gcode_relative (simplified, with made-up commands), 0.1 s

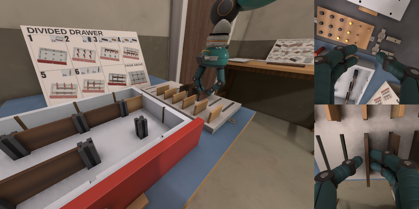R 418 -396 35, -1 0 -100, 99 15 -1, 12, tips 0 -16 145, 12 14 147, -12 14 147. L 393 366 234, 0 -1 -100, 91 41 0, 31, tips 0 25 145, 12 -23 147, -12 -23 147. Base. Head -30 30. Camera 186 -46 190, 75 -44 -50, -50 -86 0

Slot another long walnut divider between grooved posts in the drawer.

T1 G91 G1 X0.1 Y-0.1 Z-1.1 A0.0 B0.0 C0.0 S4.6
T1 M100 (thumb) 0.0 1.7 0.0
T1 M100 (index) 0.0 -1.8 0.1
T1 M100 (middle) 0.0 -2.3 0.1
T2 G91 G1 X0.0 Y0.0 Z0.0 A0.0 B0.0 C0.0 S31.1
